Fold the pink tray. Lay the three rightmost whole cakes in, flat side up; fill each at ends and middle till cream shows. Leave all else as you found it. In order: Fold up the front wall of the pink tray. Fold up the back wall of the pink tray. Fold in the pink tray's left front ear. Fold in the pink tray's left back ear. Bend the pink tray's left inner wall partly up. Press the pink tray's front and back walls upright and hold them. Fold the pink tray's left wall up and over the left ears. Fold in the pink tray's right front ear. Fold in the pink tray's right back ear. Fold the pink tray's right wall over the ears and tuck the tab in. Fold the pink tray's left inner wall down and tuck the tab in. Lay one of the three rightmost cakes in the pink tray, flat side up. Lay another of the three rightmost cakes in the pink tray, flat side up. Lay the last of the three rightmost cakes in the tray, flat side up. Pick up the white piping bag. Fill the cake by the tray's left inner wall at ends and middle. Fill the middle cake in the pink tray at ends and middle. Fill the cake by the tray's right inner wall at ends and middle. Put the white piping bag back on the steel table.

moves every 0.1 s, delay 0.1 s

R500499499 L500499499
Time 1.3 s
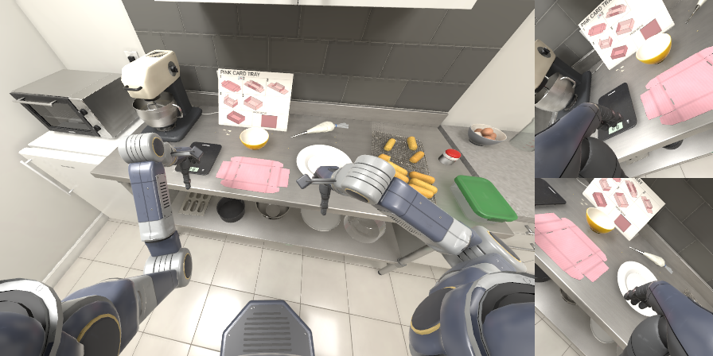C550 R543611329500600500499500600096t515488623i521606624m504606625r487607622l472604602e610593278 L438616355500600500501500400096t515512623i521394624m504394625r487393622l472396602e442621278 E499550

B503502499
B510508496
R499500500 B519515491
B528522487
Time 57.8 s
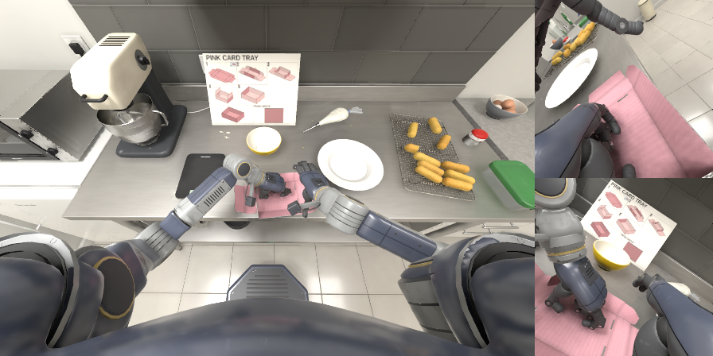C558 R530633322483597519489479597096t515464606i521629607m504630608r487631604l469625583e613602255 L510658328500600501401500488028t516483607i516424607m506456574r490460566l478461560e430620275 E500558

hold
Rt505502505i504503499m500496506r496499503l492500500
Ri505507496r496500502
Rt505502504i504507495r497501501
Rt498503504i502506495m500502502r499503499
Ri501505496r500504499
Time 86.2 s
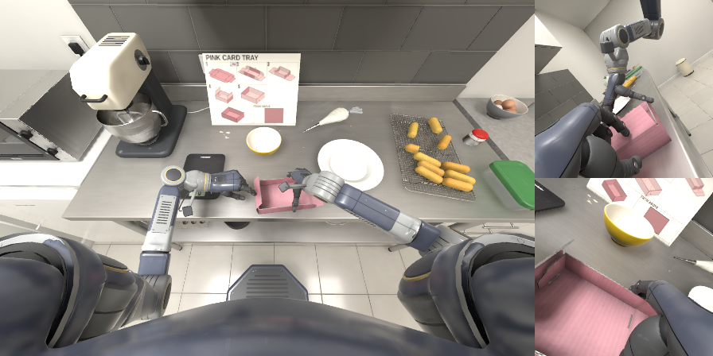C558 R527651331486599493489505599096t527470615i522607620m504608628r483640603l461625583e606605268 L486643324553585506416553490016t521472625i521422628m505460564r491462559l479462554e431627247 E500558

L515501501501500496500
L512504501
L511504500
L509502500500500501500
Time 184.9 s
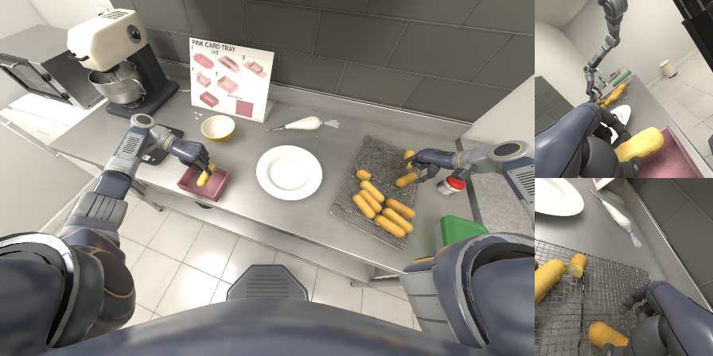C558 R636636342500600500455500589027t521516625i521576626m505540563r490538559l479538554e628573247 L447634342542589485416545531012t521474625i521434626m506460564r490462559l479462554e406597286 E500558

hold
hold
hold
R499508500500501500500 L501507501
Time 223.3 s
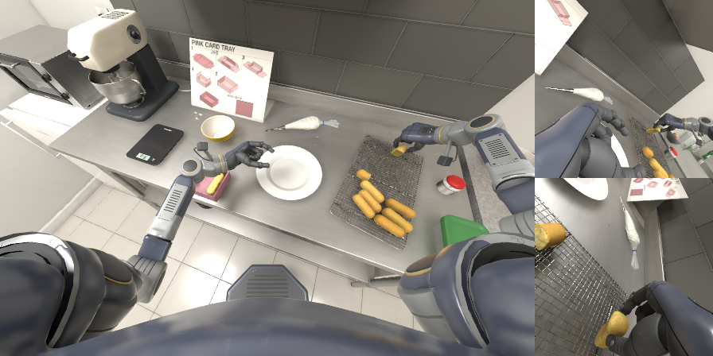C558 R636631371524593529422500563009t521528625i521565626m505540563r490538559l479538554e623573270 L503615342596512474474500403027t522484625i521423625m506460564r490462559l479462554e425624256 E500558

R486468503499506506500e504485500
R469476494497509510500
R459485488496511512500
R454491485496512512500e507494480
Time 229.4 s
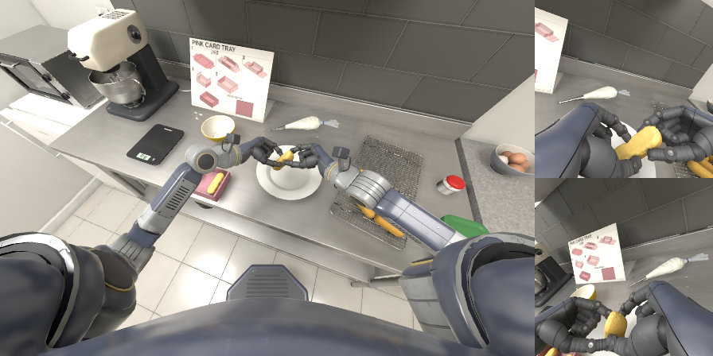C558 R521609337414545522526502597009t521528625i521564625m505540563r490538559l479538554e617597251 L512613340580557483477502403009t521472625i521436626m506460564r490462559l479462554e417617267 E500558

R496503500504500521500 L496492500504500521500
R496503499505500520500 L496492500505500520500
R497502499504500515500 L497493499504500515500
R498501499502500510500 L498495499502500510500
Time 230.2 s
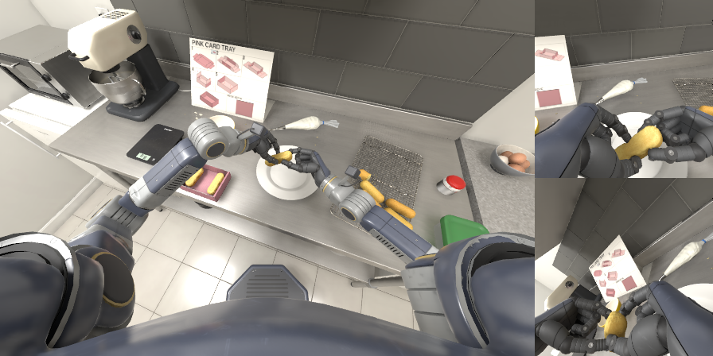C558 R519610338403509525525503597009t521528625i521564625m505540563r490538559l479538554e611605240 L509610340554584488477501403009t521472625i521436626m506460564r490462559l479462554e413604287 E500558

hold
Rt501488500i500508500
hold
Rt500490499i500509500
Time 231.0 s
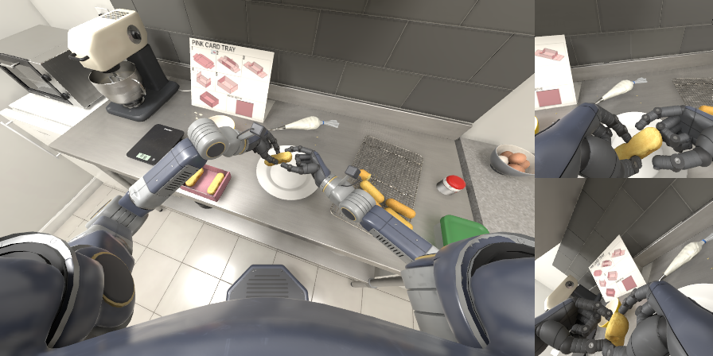C558 R519610338403509524525504597026t522517624i521576625m505540563r490538559l479538554e611605240 L509610340554583488477501403009t521472625i521436626m506460564r490462559l479462554e413604287 E500558

hold
hold
R506499497 L499498499
R514498495500500499500 L497496499
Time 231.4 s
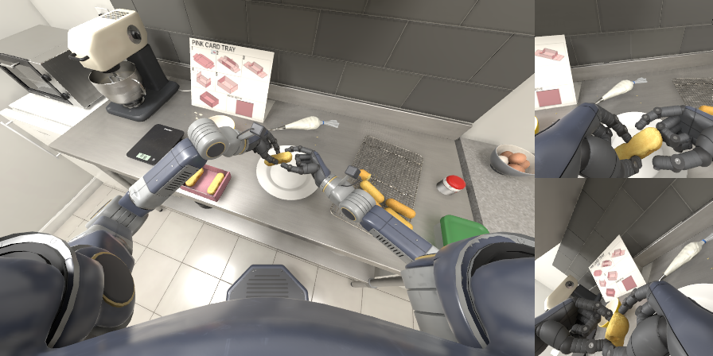C558 R519610338403509524525504597027t521516624i521576625m505540563r490538559l479538554e611605240 L509610340554583488477501403009t521472625i521436626m506460564r490462559l479462554e413604286 E500558

R527496493500498494500 L489491500502504501500
R536495491501495488500 L480488502503508502500
R533494492502492479500 L472495503505515503500e479488493
R525493495502490471500 L468504503507522504500
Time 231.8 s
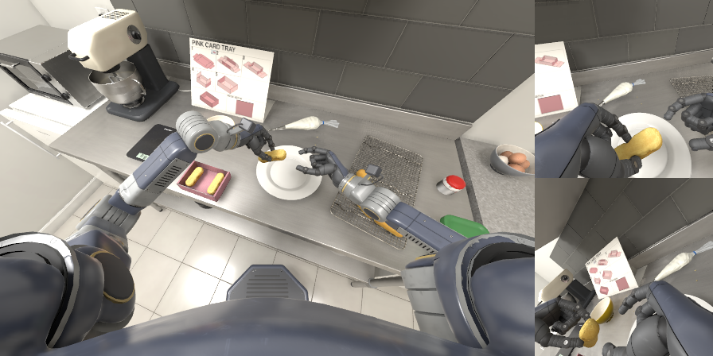C558 R531609335405522520520500598027t521516624i521576625m505540563r490538559l479538554e622588240 L502607341551585486468504405009t521472625i521436626m506460564r490462559l479462554e410602286 E500558

R521493497502489467500 L466507503509525504500
R520493497503489467500 L466508502509526505500
R518494496503490469500 L466508501509526505500
R512496497502493480500 L463509501510528505500
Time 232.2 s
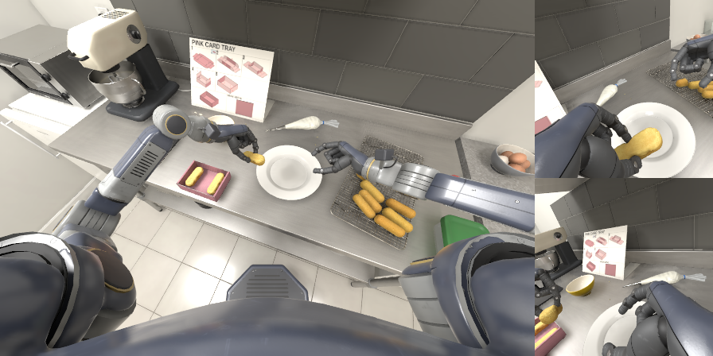C558 R542608333424565507501491600027t521516624i521576625m505540563r490538559l479538554e630548252 L488610342538590481435511424009t521472625i521436626m506460564r490462559l479462554e402598281 E500558

L464509501510528505500
L478505501507518503500
L493501500503507502500
hold
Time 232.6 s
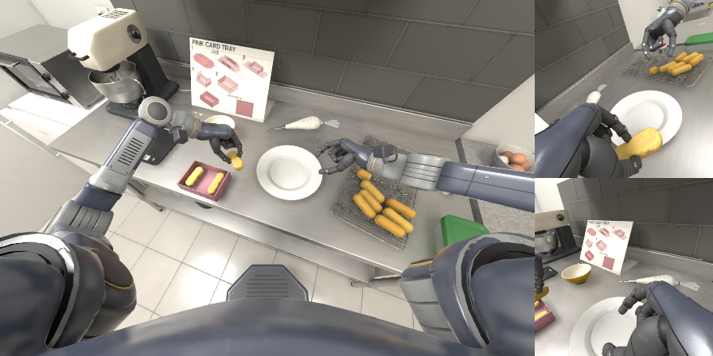C558 R545607332432573505496490599027t521516624i521576625m505540563r490538559l479538554e627534256 L475613343527594481415515450009t521472625i521436626m506460564r490462559l479462554e400596280 E500558

hold
L500500498
hold
L496501499501502500500
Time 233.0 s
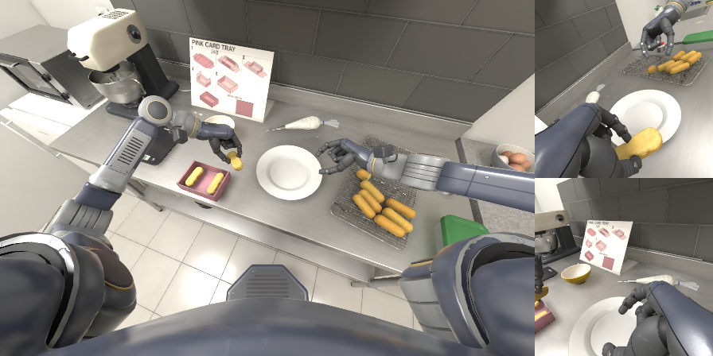C558 R544607332432573505496490599027t521516624i521576625m505540563r490538559l479538554e627534256 L475613343526595481414514451009t521472625i521436626m506460564r490462559l479462554e399596281 E500558

L491503500502507501500
L482506500505514503500e497492504
L472510500508522505500e496488506
L465512501509526505500e497488508
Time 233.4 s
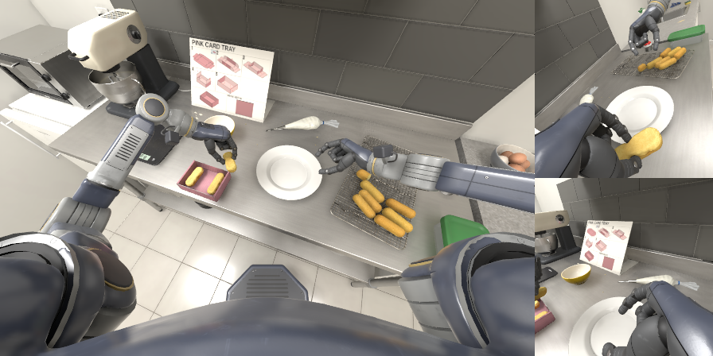C558 R544608332432573505496490599027t521516624i521576625m505540563r490538559l479538554e627534256 L471615343522596482409514461009t521472625i521436626m506460564r490462559l479462554e399595281 E500558

L464512501509528505500e498488510
L464512500510528506500e498487510
L465512500510528506500e498487509
L468518500509526505500e500491507
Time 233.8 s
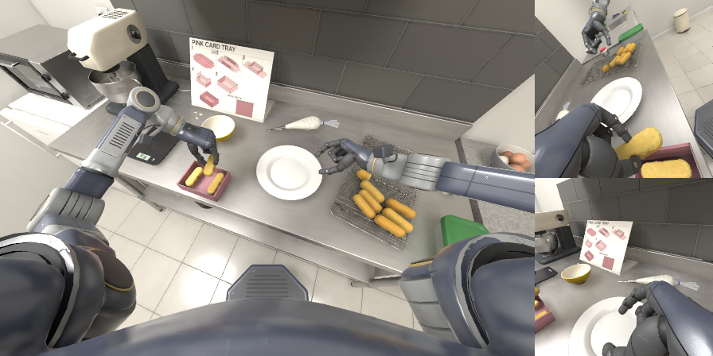C558 R545608332432573505496490599027t521516624i521576625m505540563r490538559l479538554e627534256 L453622344507599491401507508009t521472625i521436626m506460564r490462559l479462554e398589284 E500558

L473528499507521504500e502498504
L482531499505514503500e503503501
L492527499503507502500e504506500
L498517499e503505500
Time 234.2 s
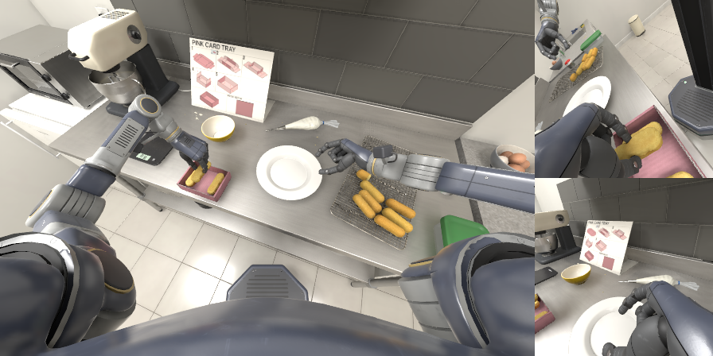C558 R545608332432573505496490599027t521516624i521576625m505540563r490538559l479538554e627535256 L443632345501600499406501534009t521472625i521436626m506460564r490462559l479462554e398588286 E500558

L501507499
hold
hold
hold
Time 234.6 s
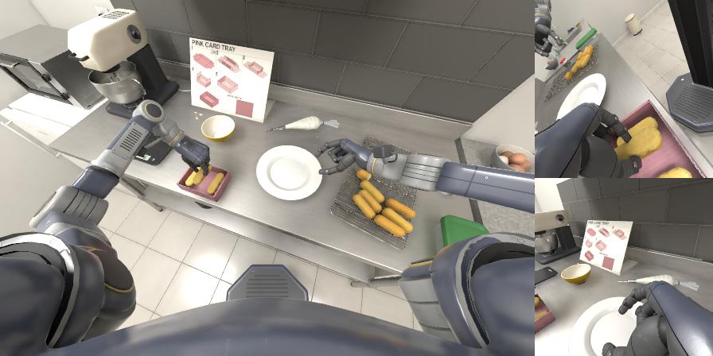C558 R545608332432573505496490599027t521516624i521576625m505540563r490538559l479538554e627534256 L442637345500600500407500536009t521472625i521436626m506460564r490462559l479462554e398590285 E500558

hold
hold
hold
hold
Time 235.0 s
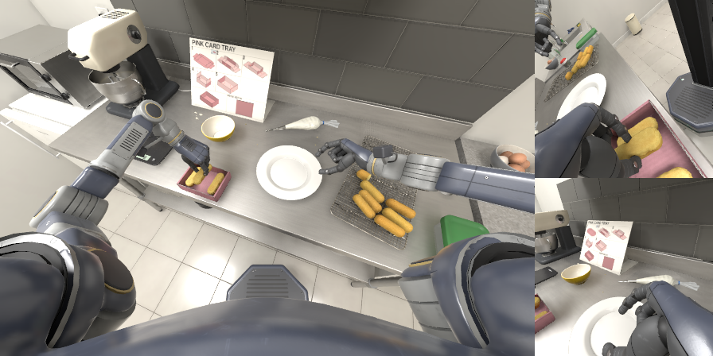C558 R545608332432573505496490599027t521516624i521576625m505540563r490538559l479538554e627534256 L442637345500600500407500536009t521472625i521436626m506460564r490462559l479462554e398590285 E500558

L500505499499498500500
L499512499498497500500
L499517499499497500500
L500519499
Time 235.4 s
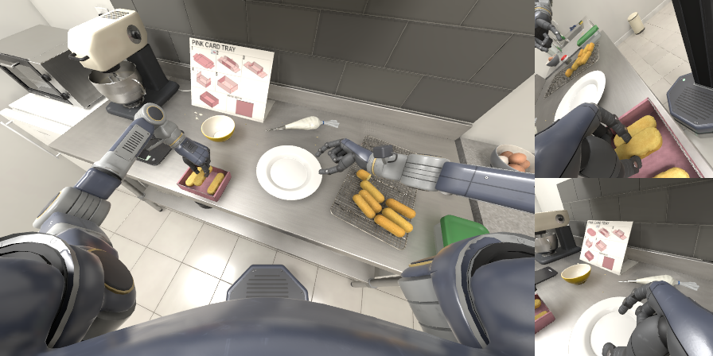C558 R545608332432573505496490599027t521516624i521576625m505540563r490538559l479538554e627534256 L442640345500600499406500533009t521472625i521436626m506460564r490462559l479462554e399591285 E500558

L500517499
L500514499
L500510499
L500507499
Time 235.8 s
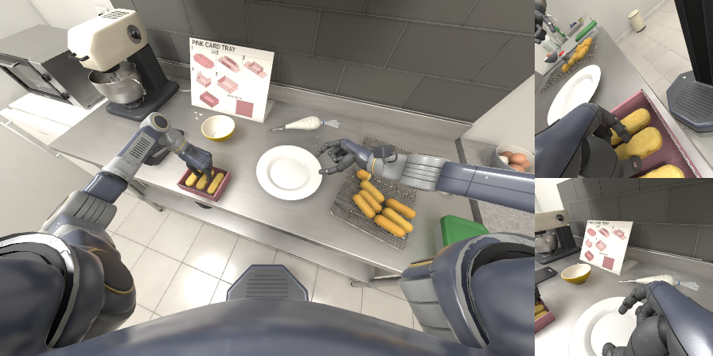C558 R545608332432573505496490599027t521516624i521576625m505540563r490538559l479538554e627534256 L442648345500600498405500532009t521472625i521436626m506460564r490462559l479462554e401594284 E500558

hold
hold
hold
Lt501507500i500493500
hold
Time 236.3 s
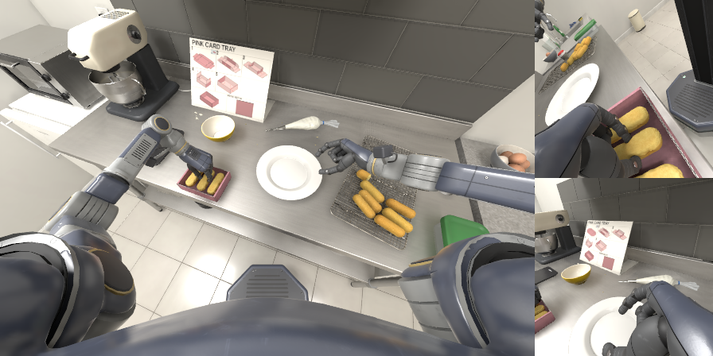C558 R545608332432573505496490599027t521516624i521576625m505540563r490538559l479538554e627534256 L442649345500600499405500532009t521472625i521436626m506460564r490462559l479462554e401595284 E500558

hold
hold
hold
L500500499
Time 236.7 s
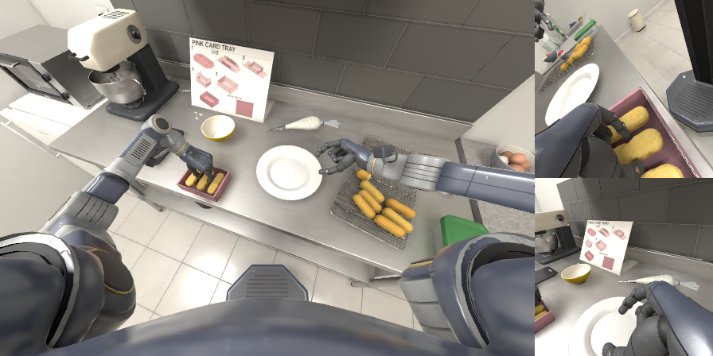C558 R545608332432573505496490599027t521516624i521576625m505540563r490538559l479538554e627534256 L442649345500600499405500532019t522479625i521429626m506460564r490462559l479462554e401595284 E500558

hold
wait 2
L500494499
L500487499
L499472499e493488503
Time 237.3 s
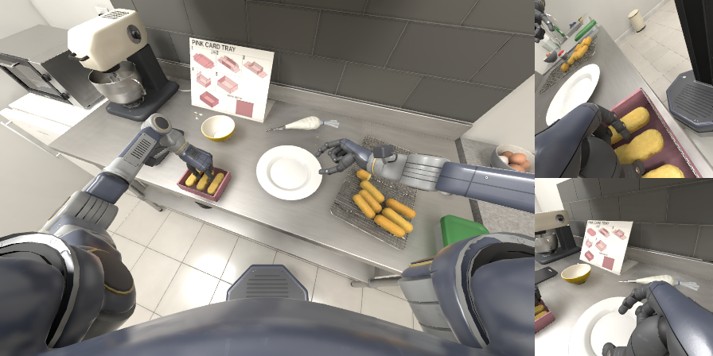C558 R545608332432573505496490599027t521516624i521576625m505540563r490538559l479538554e627534256 L442648345500600499405500532020t522479625i521429626m506460564r490462559l479462554e401594284 E500558

L494459499500497500500e488483502
L474457501500485500500e482485490
L453462503500473500500e478489477
L440467503500467500500e478491471
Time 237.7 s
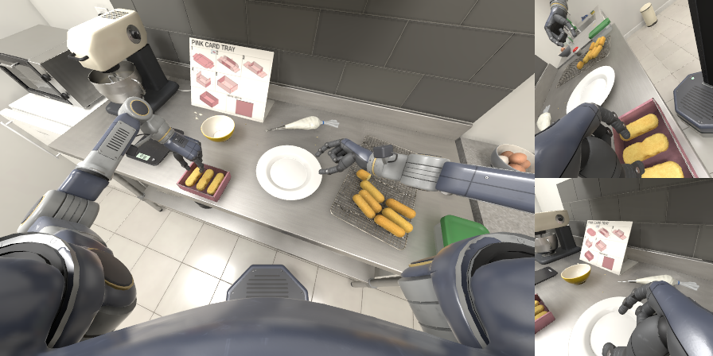C558 R544608332432573505496490599027t521516624i521576625m505540563r490538559l479538554e627534255 L434631346500600499401500517020t522479625i521429626m506460564r490462559l479462554e395589282 E500558

L438472504501465500500e481492472
L450479503501472500500
L468486502501482500500
L485493501500491500500
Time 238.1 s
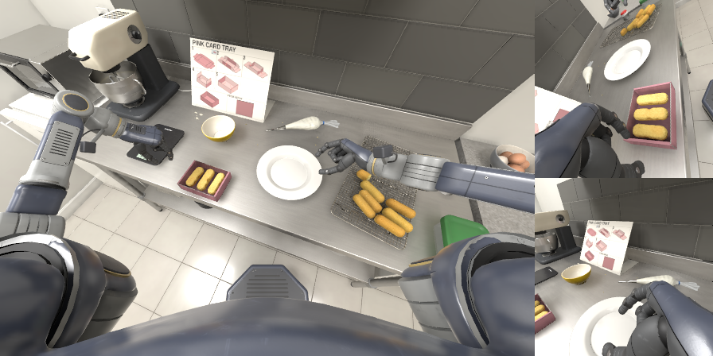C558 R545608333432573505496490599027t521516624i521576625m505540563r490538559l479538554e628535256 L413621348500600500403500475020t522479625i521429626m506460564r490462559l479462554e388585271 E500558

L496498500500497501500
hold
hold
L501499498
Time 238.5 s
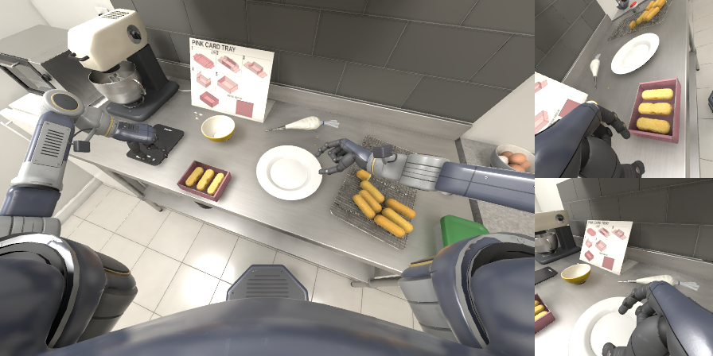C558 R545608333432573505496490599027t521516624i521576625m505540563r490538559l479538554e627535256 L408619349500600500406500467020t522479625i521429626m506460564r490462559l479462554e387585269 E500558

hold
R500499500
R502499504501501499500
R504498510503502497500
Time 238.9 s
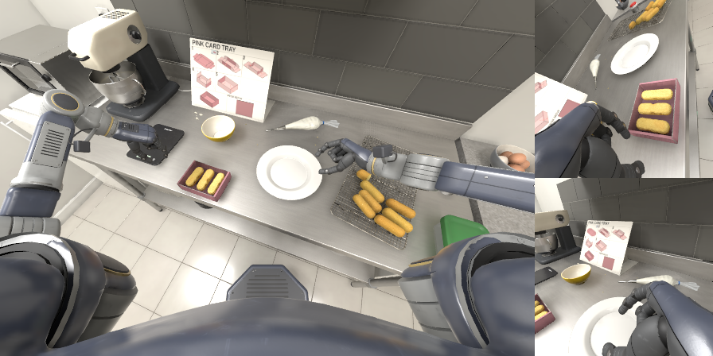C558 R545608333432573505496490599027t521516624i521576625m505540563r490538559l479538554e627534256 L409619348500600500406500467020t522479625i521429626m506460564r490462559l479462554e387585269 E500558

R506497518505503496500
R509496525507505494500
R513496530507506492500e502517508
R515496533507507491500e502520509
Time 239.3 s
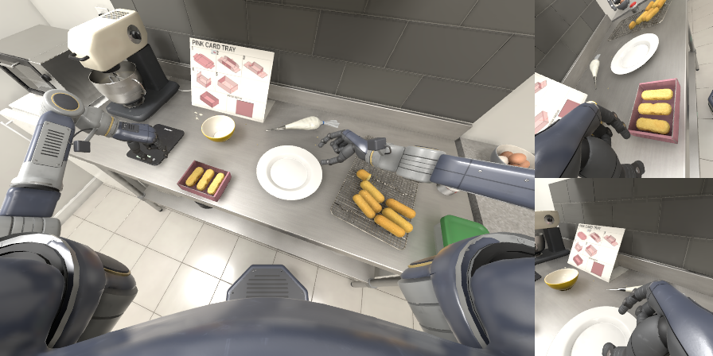C558 R548607343438577515501482598027t521516624i521576625m505540563r490538559l479538554e628538258 L409619348500600500406500467020t522479625i521429626m506460564r490462559l479462554e387585269 E500558

R517496534506508489500e501524511
R519497533503508488500e501527511
R519500529500506489500e499530512
R518504523496505489500e499533511
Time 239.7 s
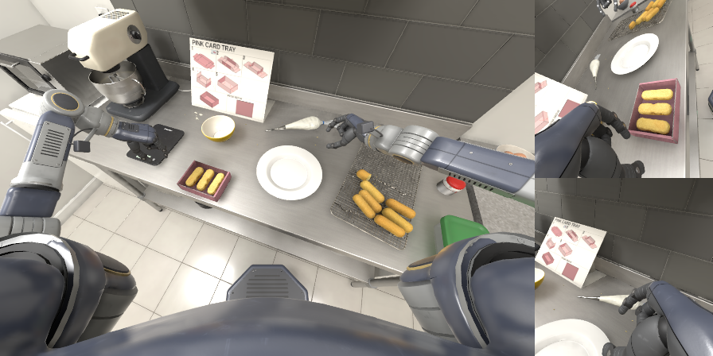C558 R556606358454585526508475597027t521516624i521576625m505540563r490538559l479538554e628547262 L409619348500600500406500467020t522479625i521429626m506460564r490462559l479462554e387585269 E500558

R515507516492502490500e496534513
R511509509489498492500e494534513
R505511500487494494500e492533513
R498511492485489497500e490533513
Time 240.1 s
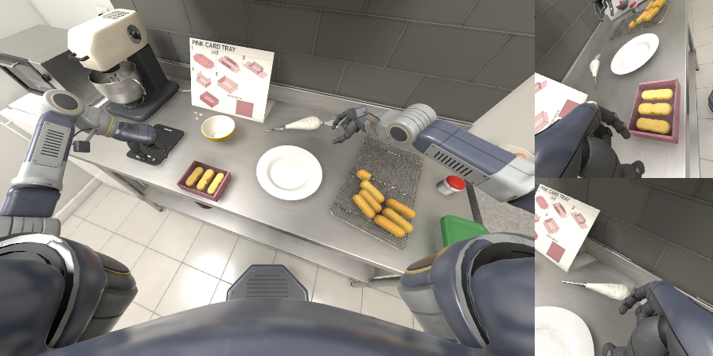C558 R563610364466593513506488599027t521516624i521576625m505540563r490538559l479538554e627562267 L409619348500600500406500467020t522479625i521429626m506460564r490462559l479462554e387585269 E500558

R492509486485485501500e488532512
R488507481486481504500e487530511
R485503477488477507500e487527510
R484499475491476510500e486526509
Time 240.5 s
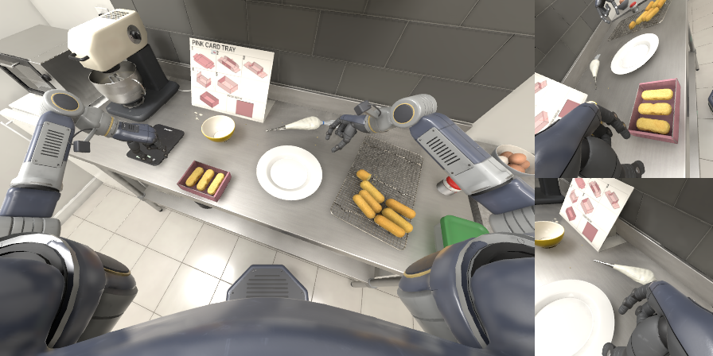C558 R558614357463592484481510598027t521516624i521576625m505540563r490538559l479538554e622576272 L409619348500600500406500467020t522479625i521429626m506460564r490462559l479462554e387585269 E500558

R485495475494476511500e486524507
R487493477497477512500e487521506
R490491479499479513500e488518506
R493491482500482512500e490514504
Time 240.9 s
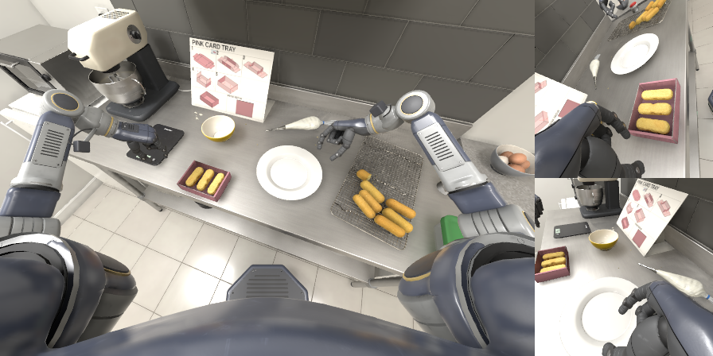C558 R552611346458583463446510583027t521516624i521576625m505540563r490538559l479538554e616587274 L409619348500600500406500467020t522479625i521429626m506460564r490462559l479462554e387585269 E500558

R495493486501486510500e491511504
R497495490501491507500e493508503
R498496493500495504500
R499498496500497502500
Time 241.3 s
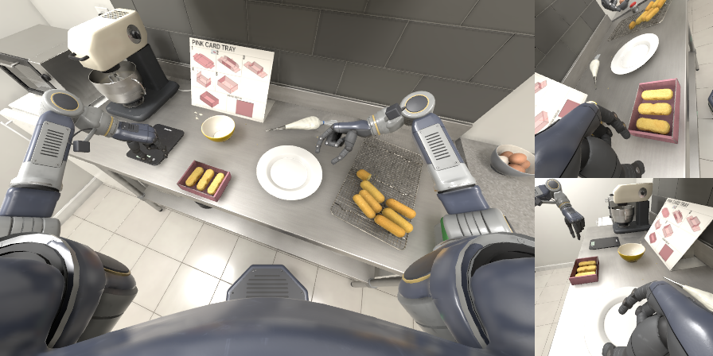C558 R549608340455577455430501572027t521516624i521576625m505540563r490538559l479538554e613592275 L409619348500600500406500467020t522479625i521429626m506460564r490462559l479462554e387585269 E500558

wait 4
R501499499
hold
R501500499
hold
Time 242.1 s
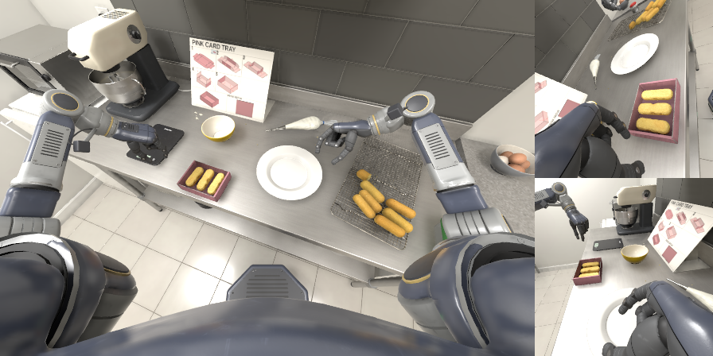C558 R550608340455577455429500571027t521516624i521576625m505540563r490538559l479538554e612592275 L409619348500600500406500467020t522479625i521429626m506460564r490462559l479462554e387585269 E500558

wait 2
Lt499502500i500496501m500501502
Lt497511501i501486502m500503516
Lt495523500i501478501m500481548r500500501l500500502
Lt494528498i502472498m500451556r500498505l500500503
Lt496523497i502482498m501439541r500499504
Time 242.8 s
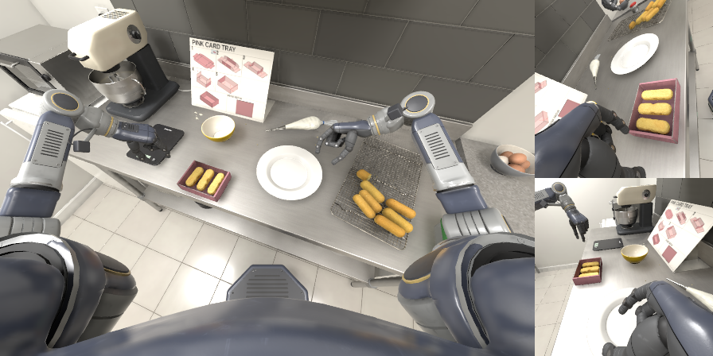C558 R550608340455577454429500571027t521516624i521576625m505540563r490538559l479538554e612592275 L409619348500600500406500467036t519490626i522415628m505462586r490462560l479462555e387585269 E500558

Li501489497m501456513r500499503
Lm501474501l500500501
Li500497499r500499501l500500501
Lr500499501
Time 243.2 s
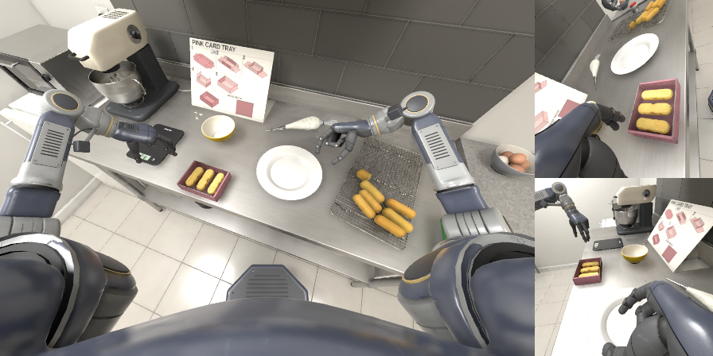C558 R550608340455577454429500571027t521516624i521576625m505540563r490538559l479538554e612592275 L409619348500600500406500467096t515512623i524396625m506400626r491461564l479462557e387585269 E500558

Lr500499501l500499501
Lr499499501
Rt499496501i500505501m500499506 Lr499499501l500499501
Rt497488502i501513502m500503529r500500502l500500501 Lr500500501
Rt496480501i502524500m500530555r500501503l500500502
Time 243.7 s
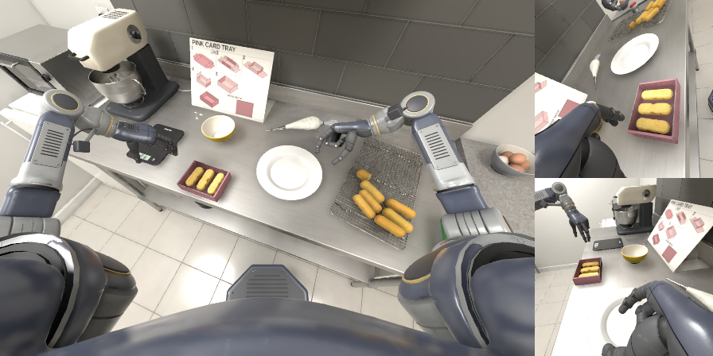C558 R550608340455577454429500571030t521514625i521579626m505539567r490538559l479538554e612592275 L409619348500600500406500467096t516513623i524394624m507393626r490460565l478461559e387585269 E500558

Rt495480499i502523498m501553552r500502506
Rt496484497m501561530l500501504
Ri501506498
Rm500519500
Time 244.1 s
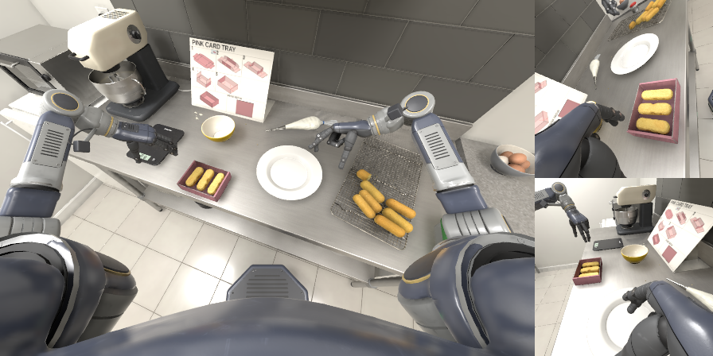C558 R550608340455577454429500571093t515491624i523603625m506595626r491540564l479538558e612592275 L409619348500600500406500467096t516513623i524394624m507393626r490460566l478461559e387585269 E500558

Rr500501501
Rt500499500
hold
B500500498
B500499492
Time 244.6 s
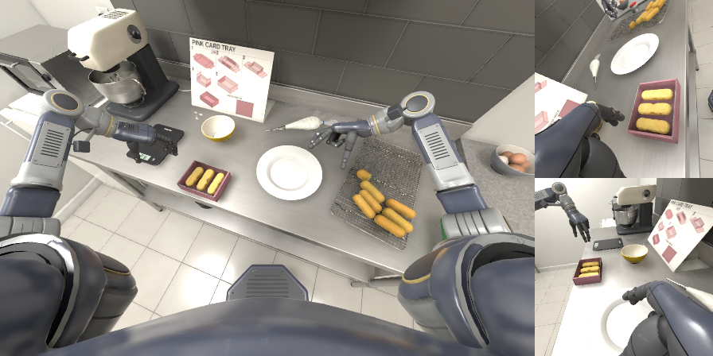C558 R550608340455577454429500571096t515488623i524604625m506606625r491540566l478539559e612592275 L409619348500600500406500467096t516513623i524394624m507393626r490460566l478461559e387585269 E500558

B500497483
B501495472
B501493462
R503500499 B501491453
